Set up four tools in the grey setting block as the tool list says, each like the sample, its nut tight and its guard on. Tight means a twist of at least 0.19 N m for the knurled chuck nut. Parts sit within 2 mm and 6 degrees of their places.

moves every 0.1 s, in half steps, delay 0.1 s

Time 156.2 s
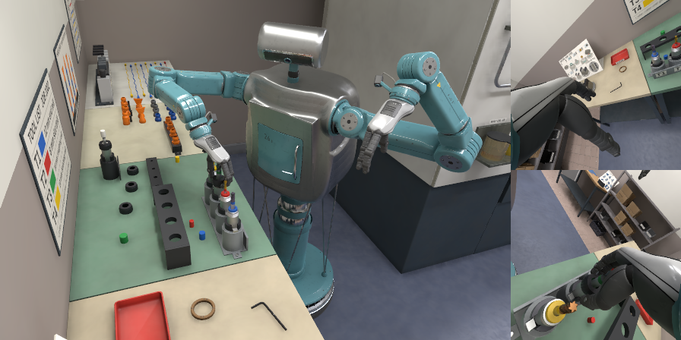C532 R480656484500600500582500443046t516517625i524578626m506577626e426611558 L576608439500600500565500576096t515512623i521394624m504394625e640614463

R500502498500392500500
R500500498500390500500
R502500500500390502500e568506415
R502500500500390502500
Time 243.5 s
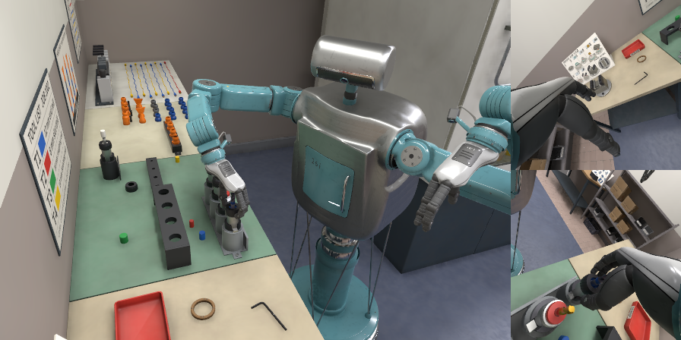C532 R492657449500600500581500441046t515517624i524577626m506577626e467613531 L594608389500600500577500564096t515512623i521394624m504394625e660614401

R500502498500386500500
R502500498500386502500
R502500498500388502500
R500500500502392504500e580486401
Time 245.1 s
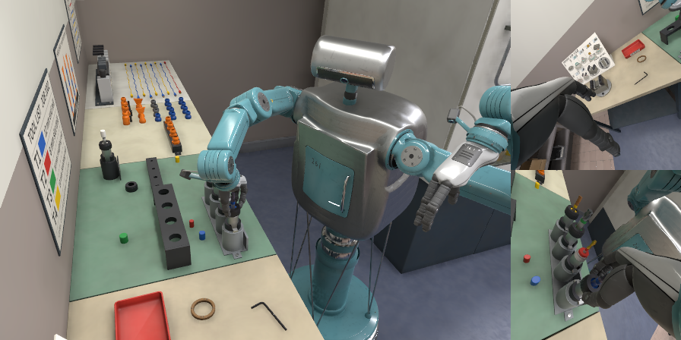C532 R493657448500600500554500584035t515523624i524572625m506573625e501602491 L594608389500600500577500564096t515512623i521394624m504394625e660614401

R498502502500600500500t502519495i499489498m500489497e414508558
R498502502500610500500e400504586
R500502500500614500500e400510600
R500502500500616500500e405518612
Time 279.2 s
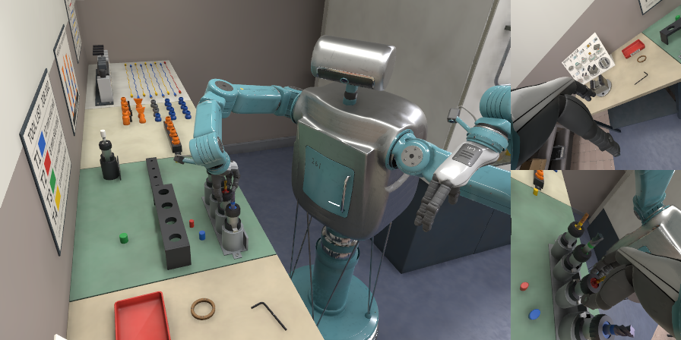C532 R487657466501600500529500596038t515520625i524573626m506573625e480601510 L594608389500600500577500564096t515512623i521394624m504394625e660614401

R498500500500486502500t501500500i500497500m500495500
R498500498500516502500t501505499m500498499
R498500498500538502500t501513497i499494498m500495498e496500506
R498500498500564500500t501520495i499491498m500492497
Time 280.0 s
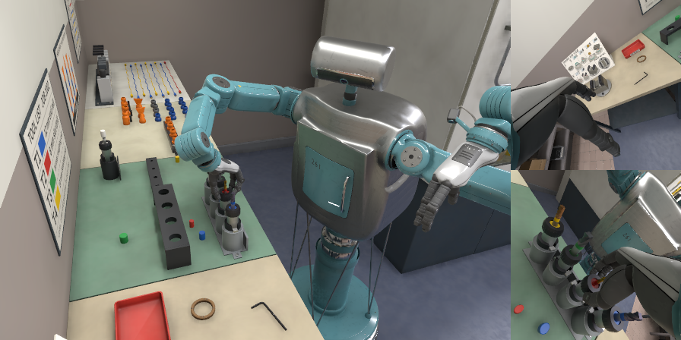C532 R486657466500600500588500548034t514523624i524572625m506572625e474601519 L594608389500600500577500564096t515512623i521394624m504394625e660614401

R500500500500610500500m500490497e454516594
R498500500498610500500
R498500500498610500500
R498500500498608500500e484478599
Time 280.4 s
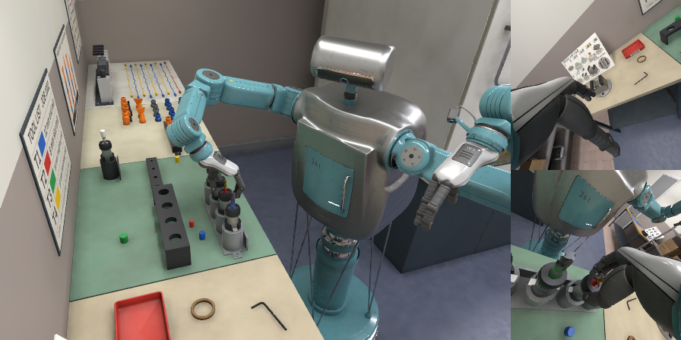C532 R486657466499600501596501471034t515523624i524572626m506572625e466602539 L594608389500600500577500564096t515512623i521394624m504394625e660614401

R498500500498608500500
R498500500498606500500e511448577
R498500500498602500500
R500500500498588500500e537414532
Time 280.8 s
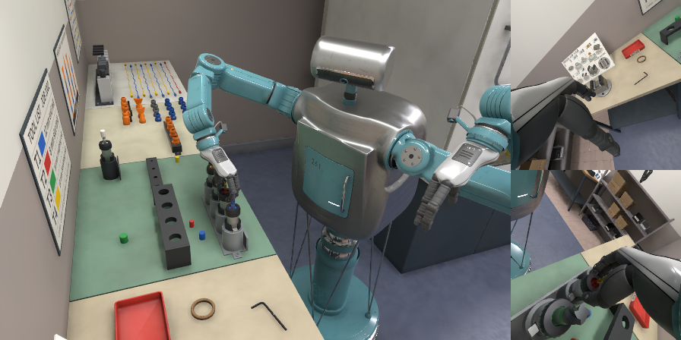C532 R486657466499600501549501413034t515523624i524572626m506572625e468592555 L594608389500600500577500564096t515512623i521394624m504394625e660614401

R500500500498566500500
R500500500500550500500
R500500500500546500500
R498500500500546500500e564420465
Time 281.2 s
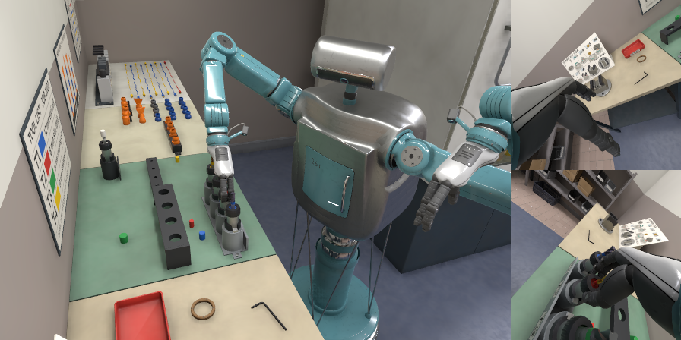C532 R487657466500600500509500400034t515523624i524572626m506571625e478575553 L594608389500600500577500564096t515512623i521394624m504394625e660614401

R498500500500546500500e549444472
R500500500500544500500e531468481
R500500500500546498500e512488489
R500500500500546500500e496504494
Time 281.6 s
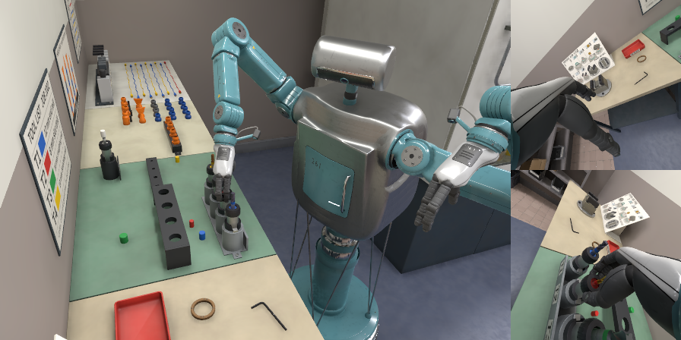C532 R487657466500600500477500403034t515523624i524572626m506572625e485567549 L594608389500600500577500564096t515512623i521394624m504394625e660614401

R498500500500548500500e484518495
R498500500500568500500e475530483
R498500500500592500500e472540459
R498500498500606500500e479540435
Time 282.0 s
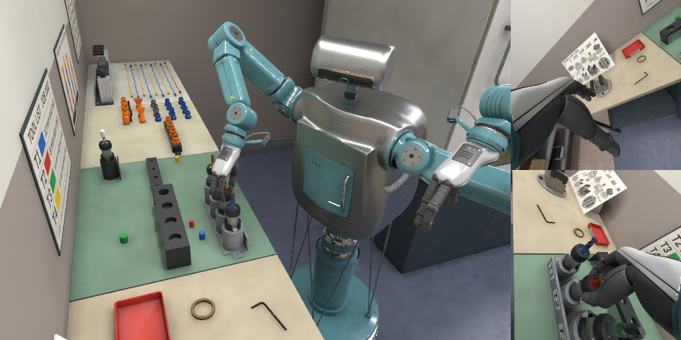C532 R487657466500600501434501425034t515523624i524572626m506571625e481572545 L594608389500600500577500564096t515512623i521394624m504394625e660614401

R498500500500608500500
R498500500500610502500
R500500500500610502500t503520495
R500500500500610502500
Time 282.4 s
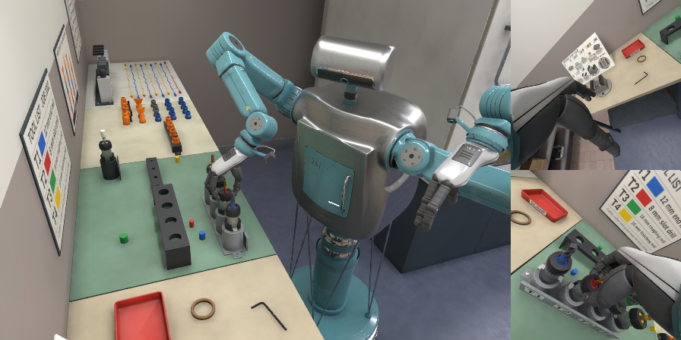C532 R487657466500600500400500494034t515522625i524571625m506571625e485575527 L594608389500600500577500564096t515512623i521394624m504394625e660614401

R498500500502608500500
R498500500502608500500
R498500500500608500500
R498500500500592502500
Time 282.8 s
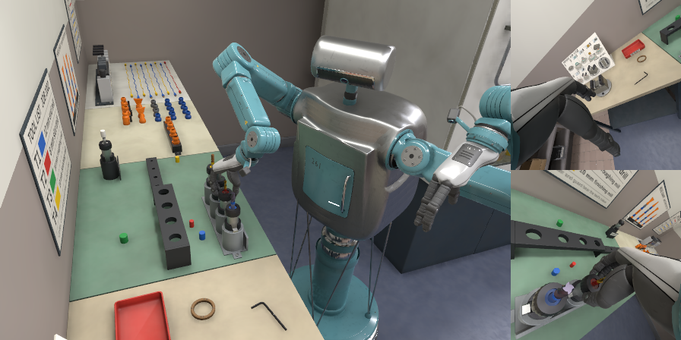C532 R487657466501600500432501573034t515522625i524571625m506571625e490580513 L594608389500600500577500564096t515512623i521394624m504394625e660614401

R498500500500572500500
R500500500500542500500
R500500500500516500500
hold
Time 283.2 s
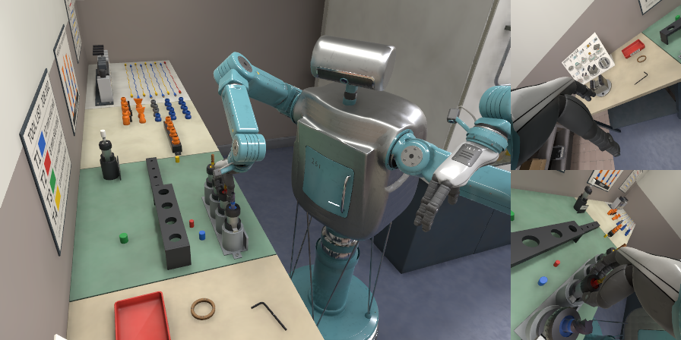C532 R487657466500600500453500588034t515522625i524571625m506571625e490583509 L594608389500600500577500564096t515512623i521394624m504394625e660614401

hold
R500500500500492500500t502512498i499494499m500495499
R500500500500482500500t500502500i500499500m500499500
R500500500500468500500t500499500i500501500m500501500
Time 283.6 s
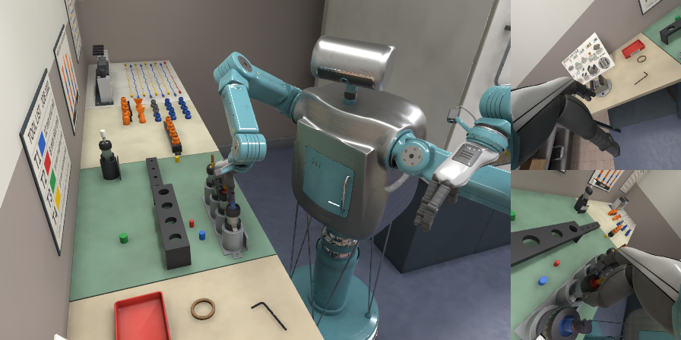C532 R487657466500600500445501584036t516521625i524572626m506572625e490583510 L594608389500600500577500564096t515512623i521394624m504394625e660614401

R500500498500452500500t499499500i500501500m500502500e501482514
R498500500500428500500t499498500i500502500m500502500
R500500500500408500500t499498500i500502500m500502500
R500500502500394500500t500495500i500504500m500504500e464492559
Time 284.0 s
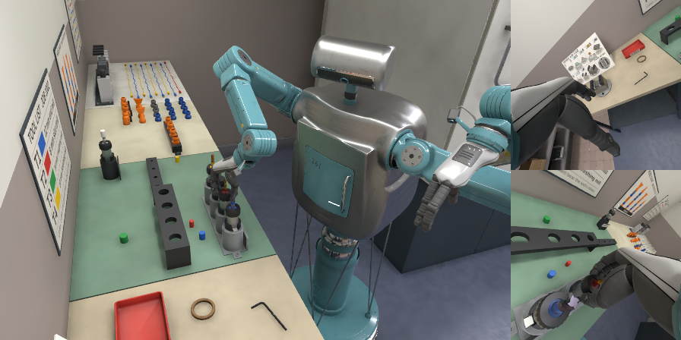C532 R487657466501600500414500550040t515519625i524574626m506574625e488579515 L594608389500600500577500564096t515512623i521394624m504394625e660614401

R500500502500390500500m500503500
R500500502500390500500t500498500
R500498500498388500500
R500498500498388500500e454516600
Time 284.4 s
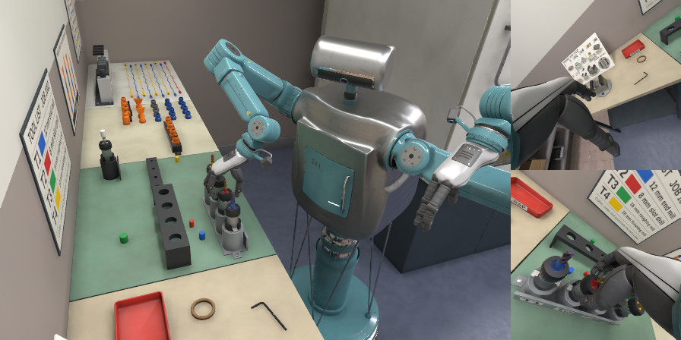C532 R487657466500600500408500462046t515516625i524577626m506577625e479579532 L594608389500600500577500564096t515512623i521394624m504394625e660614401

R500500502500388500500
R500500502500390500500e464534601
R498502502500394498500
R496500500500406498500
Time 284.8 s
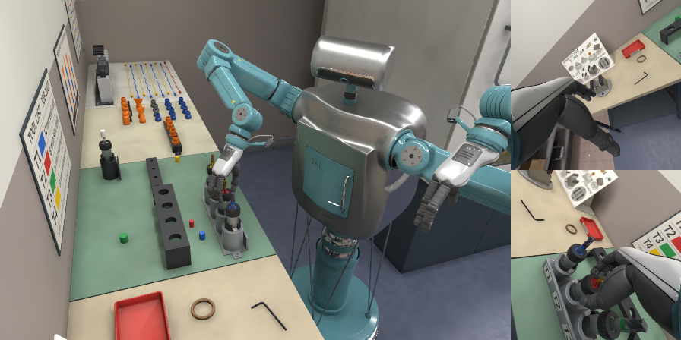C532 R487657466500600501462501408046t515516625i524577626m506577625e471586552 L594608389500600500577500564096t515512623i521394624m504394625e660614401

R496500500500416498500e486528543
R498500498498422498500
R498500498498422500500e477560513
R498502498500422500500e468588505
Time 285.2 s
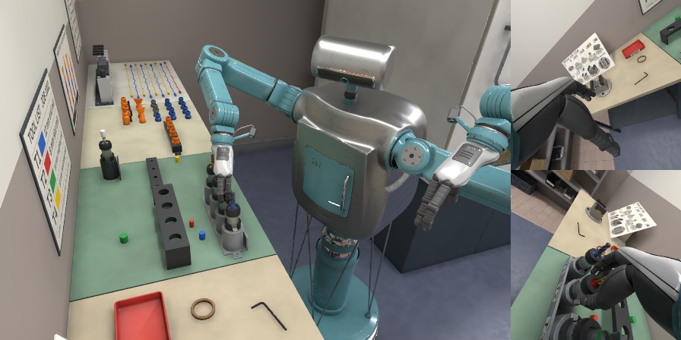C532 R487657466500600500511500401046t515516625i524577626m506577625e467594559 L594608389500600500577500564096t515512623i521394624m504394625e660614401

R496502500500418500500e473598485
R496500500500406500500e479590463
R498500500500394500500
R500502500500388500500
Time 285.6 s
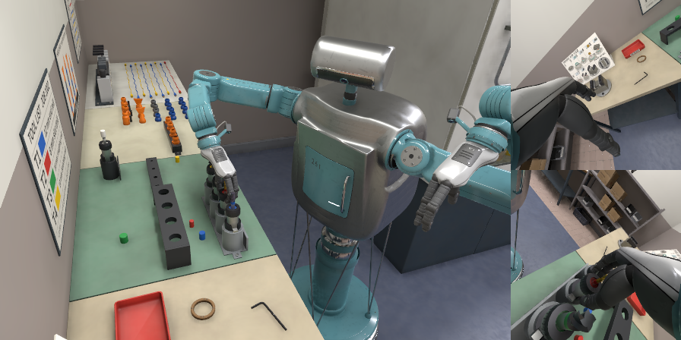C532 R486657466500600500570500428046t515516625i524577626m506577625e463612552 L594608389500600500577500564096t515512623i521394624m504394625e660614401

R502500498500386500500e510520400
R502500498500386502500
R500502498500386502500e530490393
R500502498502386502500
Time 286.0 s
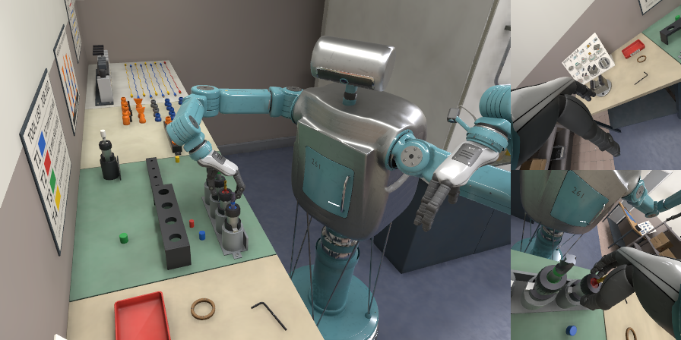C532 R486657466501600499600499502046t515516625i524577626m506577625e466615532 L594608389500600500577500564096t515512623i521394624m504394625e660614401

R500500498502386504500e544478404
R502502500502386504500e548458416
R500498498500392504500t500505500i500496500m500496500e547446432
R498496500500410504500t500507500i500494500m500495500e540448454
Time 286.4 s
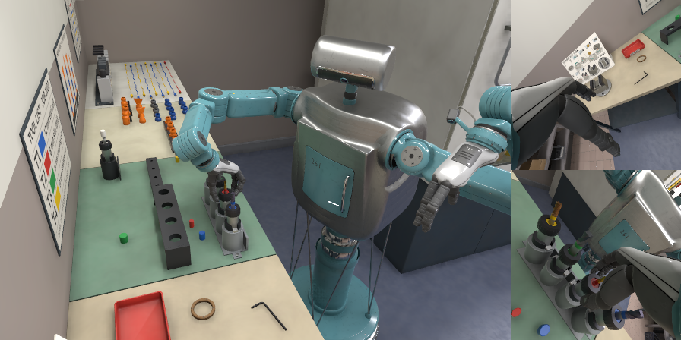C532 R487657466502600499567499574045t515517625i524577626m506576625e475608514 L594608389500600500577500564096t515512623i521394624m504394625e660614401

R498498500502434504500i500494500m500495500e531460471
R498500500502466504500t500506500i500494500m500495500
R498500500500496502500t500506499i499496499m500498499
R498500500500524502500t501514497i499492498m500494498
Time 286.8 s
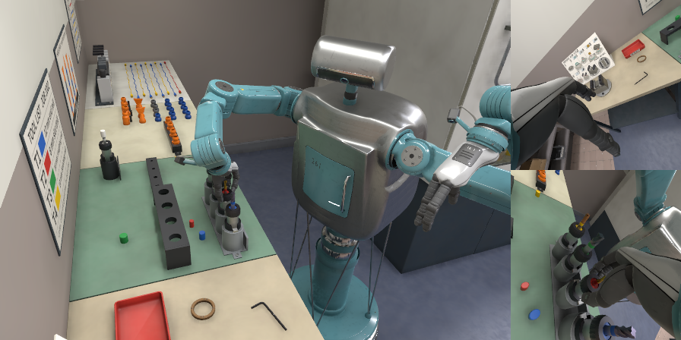C532 R487657466500600500544500590036t515521625i524573626m506572626e479603510 L594608389500600500577500564096t515512623i521394624m504394625e660614401

R498500500500548500500t502523494i498488497m500490497e489496518
R498500500500572500500t503524493i498487497m500489496
R498500500500590500500t504525493i498486497m500488496
R498500502500602500500e463494569
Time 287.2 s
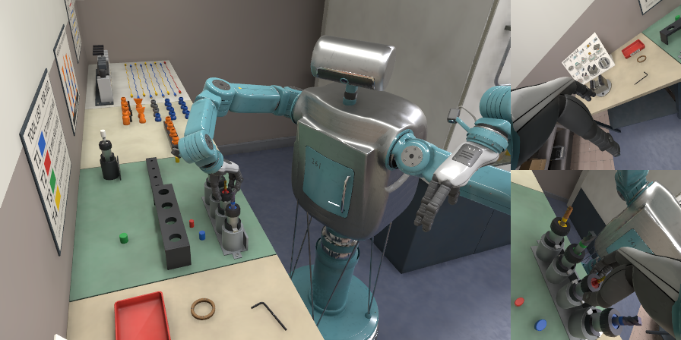C532 R486657466500600500585500552034t514523625i524572626m506572625e475604517 L594608389500600500577500564096t515512623i521394624m504394625e660614401

R498500502500608500500i498485497
R500500502500610500500e460500598
R498500502500610500500
R498500500498610500500
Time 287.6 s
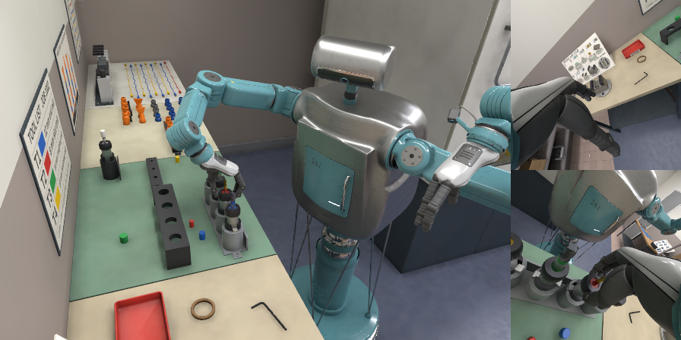C532 R486657466499600501597501477034t514523625i524572626m507572625e467603535 L594608389500600500577500564096t515512623i521394624m504394625e660614401

R500500500498610500500e488474600 Le502500500
R500500502498610500500
R500500502500606500500e515440575
R500500500498598500500
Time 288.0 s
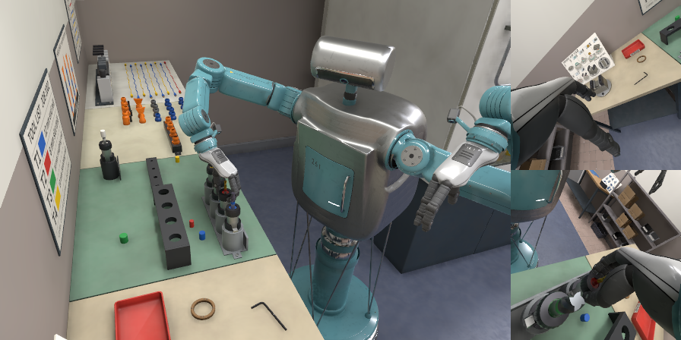C532 R486657466499600501560501420034t515523625i524572626m507572625e467595553 L594608389500600500577500564096t515512623i521394624m504394625e660614401

R500500500498590500500
R500500500498576500500e556398494
R500500500500558500500
R500500500500548500500e566414465
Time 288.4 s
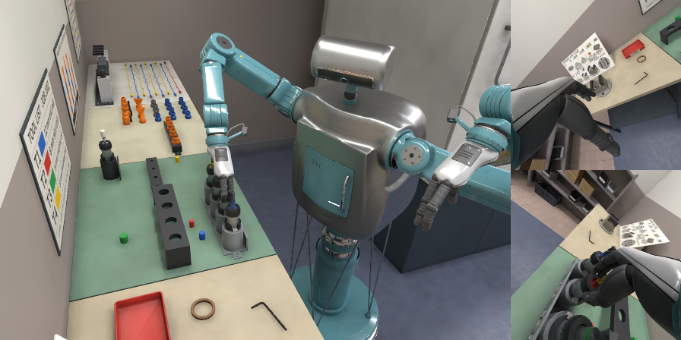C532 R486657466500600500506500400034t515523625i524572626m507571625e478575553 L594608389500600500577500564096t515512623i521394624m504394625e660614401

R500500500500544500500e549444472
R500500500500544500500e533466479
R500500500502550498500e515488487
R500500500500562500500e492508492
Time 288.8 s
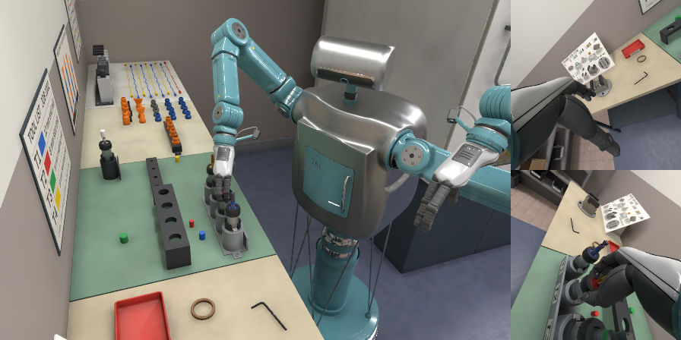C532 R487657466500600501477501403034t515523625i524572626m507571625e485567549 L594608389500600500577500564096t515512623i521394624m504394625e660614401

R500500500500570500500e476528489
R500500500498580500500e471536473
R500500498500596500500e480534445
R500500498500606500500
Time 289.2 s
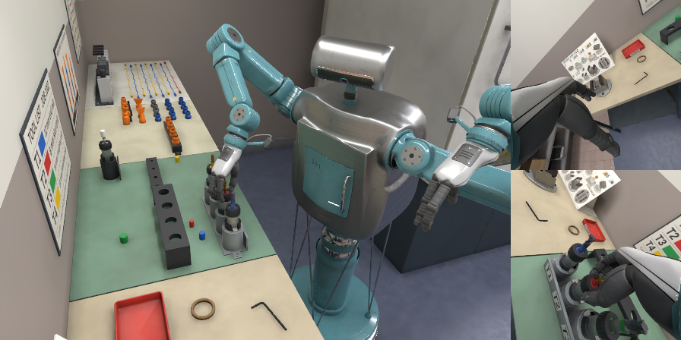C532 R487657466500600500427500431034t515523625i524572626m507571625e480573543 L594608389500600500577500564096t515512623i521394624m504394625e660614401

R502500498500608500500
R502500498500608500500
R502500498500610500500e516530415
R502500498502610500500e505546422
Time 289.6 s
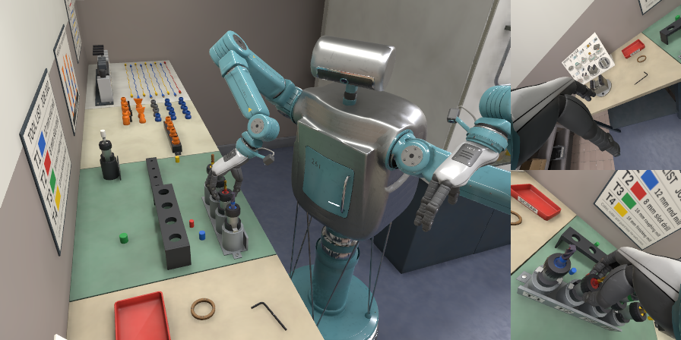C532 R487657466500600499401500513033t512523624i524571626m507572625e486575524 L594608389500600500577500564096t515512623i521394624m504394625e660614401

R500500498502610500500t507525492
R500500498502598500500
R500500498500580500500t511525493i498487496m499487496
R502498500500554500500t515524493m498486496e517506475
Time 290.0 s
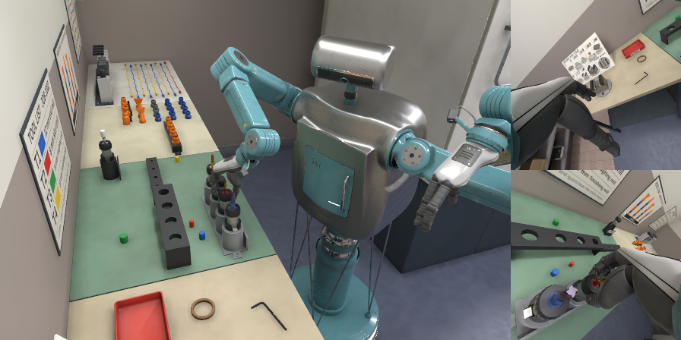C532 R487657465500600500428500569032t508524624i525570626m507573625e488582512 L594608389500600500577500564096t515512623i521394624m504394625e660614401

R502498500
Rt515524493
hold
hold
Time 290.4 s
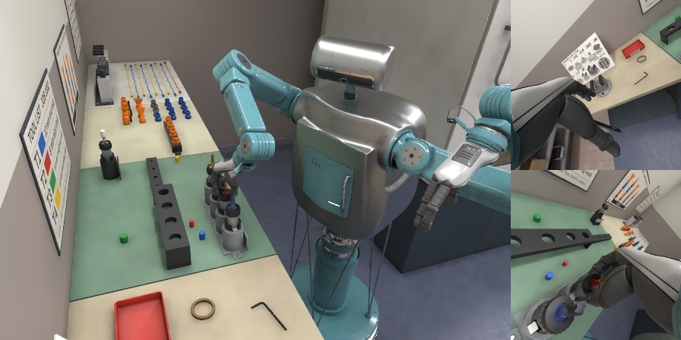C532 R487657465500600500431499573033t510524624i526571626m506573626e490582511 L594608389500600500577500564096t515512623i521394624m504394625e660614401

Rt511518496i497490498m500489497
Rt504506499i499497499m500496499
R502496502t499500500i500501500m500501500
Rt499499500i500501500m500501500
R500498500t500498500i500501500m500502500
Rt500498500i499501500m500502500
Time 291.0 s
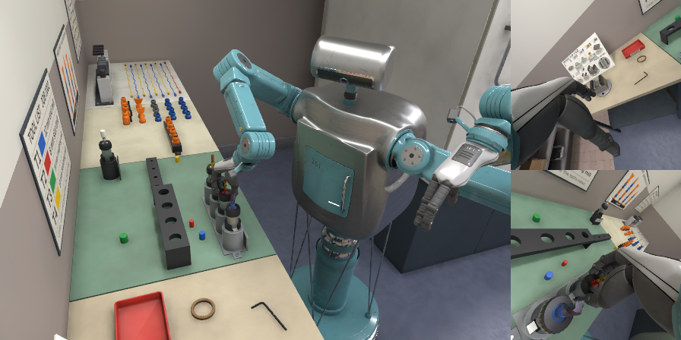C532 R487657465500600500432500573037t510522624i527573626m506575626e490582511 L594608389500600500577500564096t515512623i521394624m504394625e660614401

Rt501493500i499505500m500505500
Rt503493500i499507500m500505500
Rt504494500i498505499m500503499
Rm500500499
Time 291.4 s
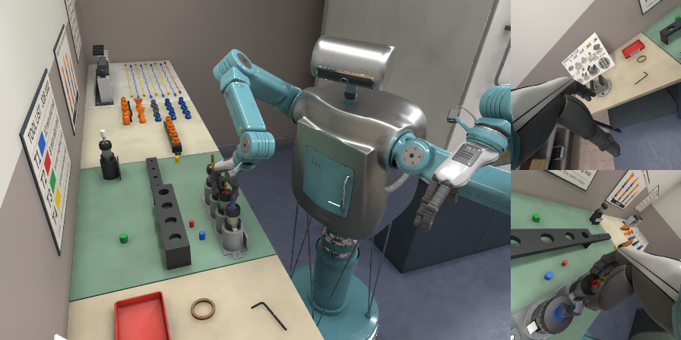C532 R487657465500600500432500574050t513515624i525579625m506580625e490582511 L594608389500600500577500564096t515512623i521394624m504394625e660614401

R500494500500502500500t503499500i499500500
R500484500
R500464500t501500500i499499500
R496444498
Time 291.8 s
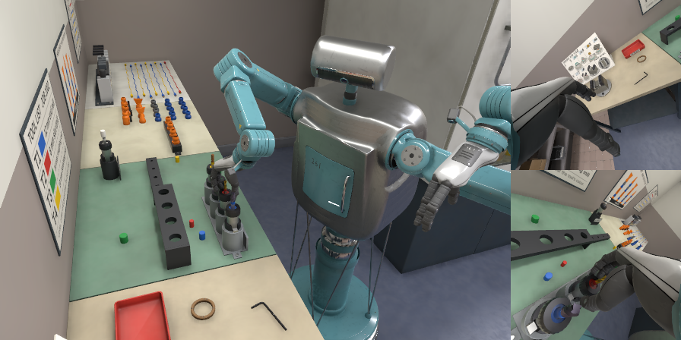C532 R487653465500600500433500574050t515515624i524579625m506579625e490580512 L594608389500600500577500564096t515512623i521394624m504394625e660614401

R492434494500504500500e513472515
R486438489500508500500e516478505
R477460485500512500500t500506500i500495500m500495500
R469490481500516500500t500511500i500489500m500489500
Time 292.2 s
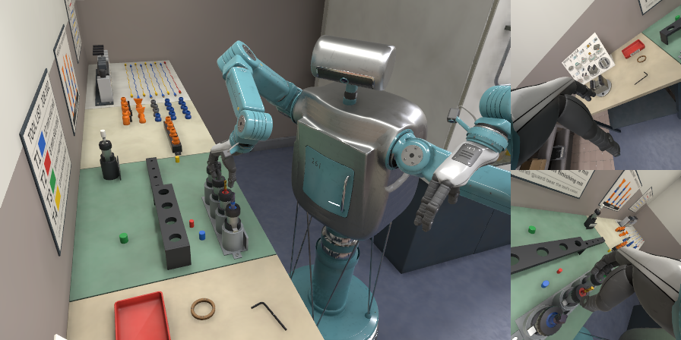C532 R484641463500600500437500577048t515516624i523578625m506578625e493576513 L594608389500600500577500564096t515512623i521394624m504394625e660614401

R463524476500518500500t500503500i500499500m500499500
R459554470500520500500t501510498i500496499m500496499
R457578470500522500500t500502500i500497500m500497500
R459594472500520502500t500502500i500496500e479590463
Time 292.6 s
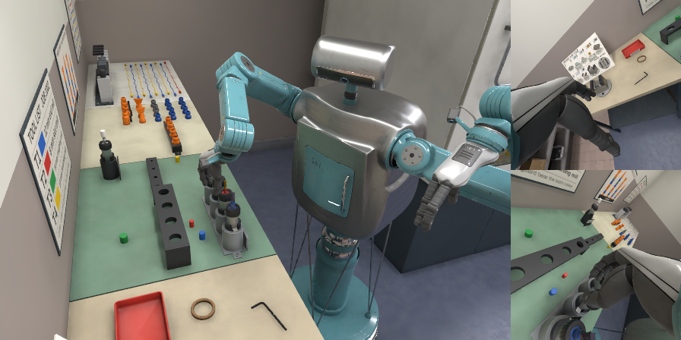C532 R474653457501600500451500587030t515525624i524570625m506571625e491587505 L594608389500600500577500564096t515512623i521394624m504394625e660614401

R467600479500516502500t500500501i500497501m500496501e473604471
R479602487498510500500t500505500i500499500m500498500e473598485
R490590494498506500500t501514497i499494499m500494498e482578491
R498570498t500501500i500499500m500499500e490556494
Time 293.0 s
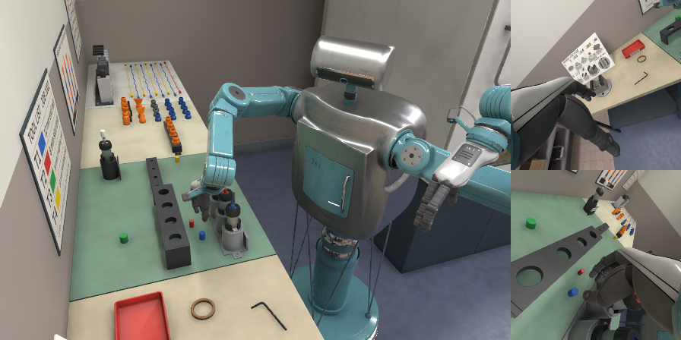C532 R471673455501600500457500590018t516533623i523566625m506566624e487607501 L594608389500600500577500564096t515512623i521394624m504394625e660614401

R500548500500500502500t500496501m500501501e496534496
R500526500e498516500
hold
hold
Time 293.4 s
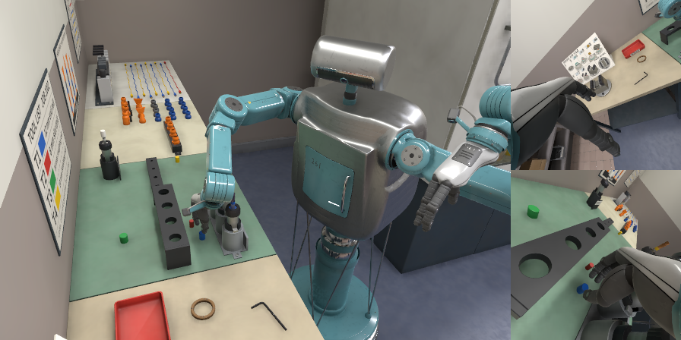C532 R471678455500600500457500590026t515526624i523567625m506568626e486611500 L594608389500600500577500564096t515512623i521394624m504394625e660614401

R500500500
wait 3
R500510498
R500520498
R500530498e498528500
R498532500t500503500i500498500m500497500e496532500
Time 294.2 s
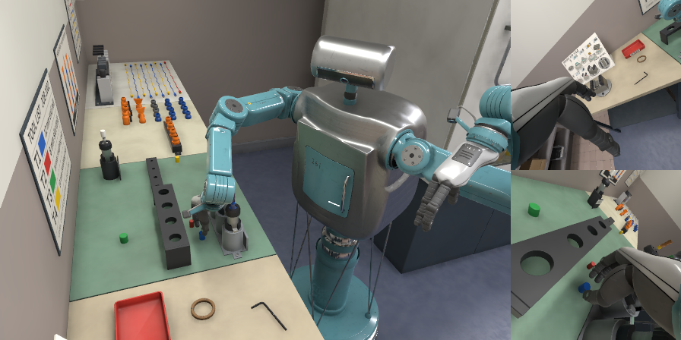C532 R471682454500600500457500590027t515526624i523567625m506568626e486614500 L594608389500600500577500564096t515512623i521394624m504394625e660614401

R498526500t500506500i500496500m500494500e498524500
R500516500i500495500
Rt500501500i501500500m500499500
Rt500504499i500498500m500497499
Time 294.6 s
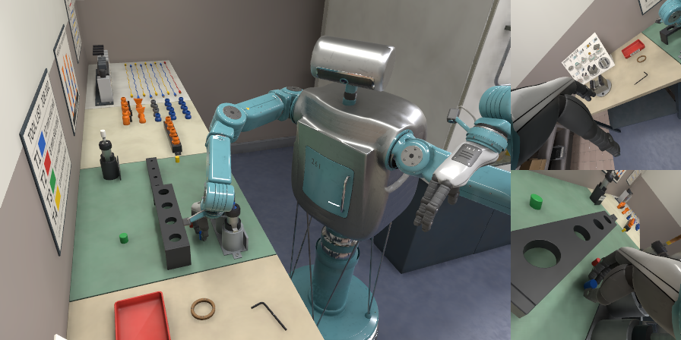C532 R471685454500600500457500590017t515531625i524563625m506563626e486618500 L594608389500600500577500564096t515512623i521394624m504394625e660614401

Rt500501500i500498500m500499500
Rt500504500i500495500m500495500
Rt500503500i500495500m500495500
Rt500502500i500497500m500495500
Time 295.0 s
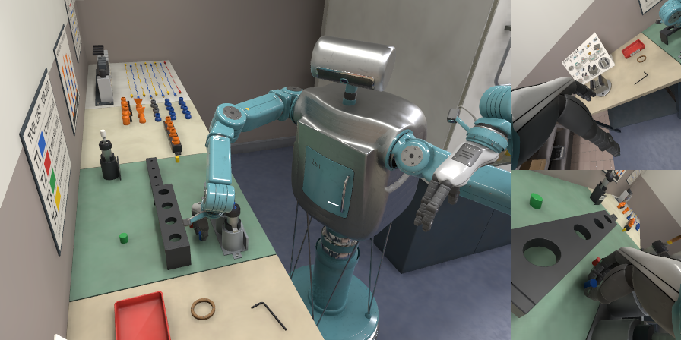C532 R470685454500600500457500590013t515533625i524561626m506560626e486618500 L594608389500600500577500564096t515512623i521394624m504394625e660614401

Rt500503499i500499499m500499499
Rt500507498i499498499m500498498
Rt501511496i499496498m500497497
Rt501511497m500495498
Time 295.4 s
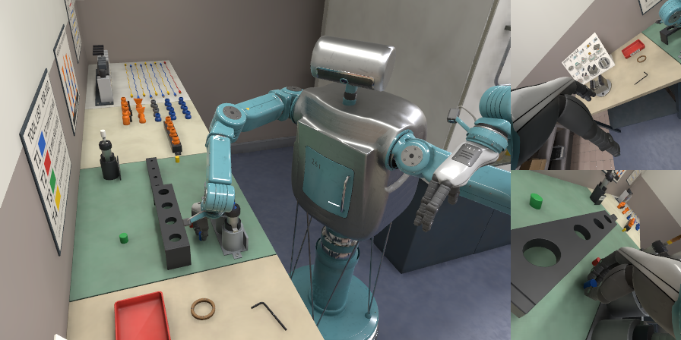C532 R470685454500600500457500590011t515534624i524560625m506559625e486618500 L594608389500600500577500564096t515512623i521394624m504394625e660614401

Ri499495498
hold
hold
R500488500i499495499
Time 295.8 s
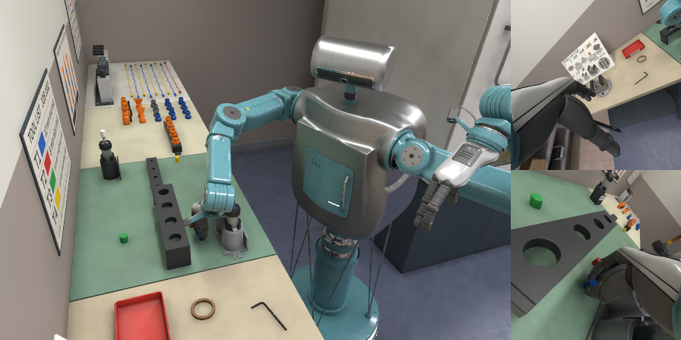C532 R470685454500600500457500590010t515534624i524560625m506559625e486618500 L594608389500600500577500564096t515512623i521394624m504394625e660614401

R500474500
R502450498500494500500
R506430498500486500500
R510416498500476500500e501426514
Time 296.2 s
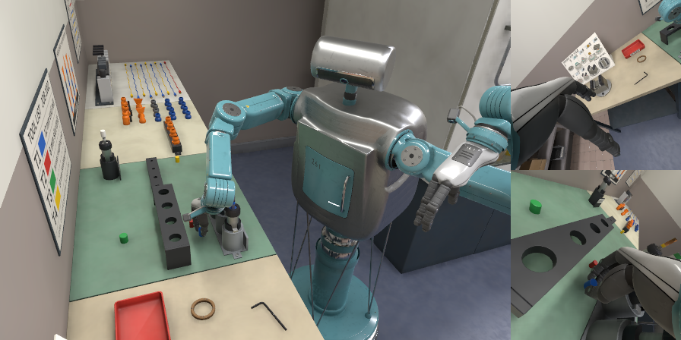C532 R471676454500600500452500588010t515535624i524560625m506559625e485612501 L594608389500600500577500564096t515512623i521394624m504394625e660614401

R514414497500466500500e503422518
R516422497500462500500e501434522
R516436497500462500500e499450520
R514444497500462498500e499458520
